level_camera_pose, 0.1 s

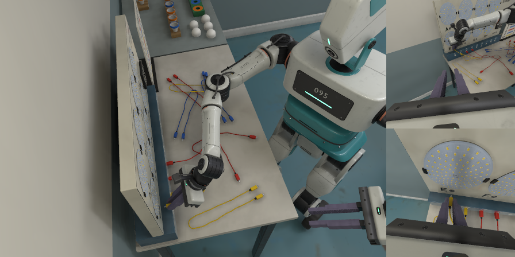R -150 950 366, -56 82 -10, -18 0 98, 12. L 266 780 251, -85 50 14, 17 0 99, 24. Base. Camera 1087, -6 81 59, 100 8 0
R462737342444582490482500598012 L566695313415550514517500599024 B500500500

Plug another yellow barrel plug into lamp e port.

R461737341444582489482500598000
